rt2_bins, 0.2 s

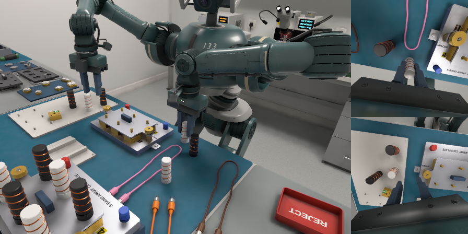R 427 -193 103, 0 0 -100, -35 94 0, 38. L 330 135 41, 0 0 -100, 1 -100 0, 22. Base. Camera 823 506 430, -67 -56 -49, -65 76 3

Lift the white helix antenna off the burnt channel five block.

0 125 142 127 128 128 45 168 128 128 128 128 128 128 254 128 128 128
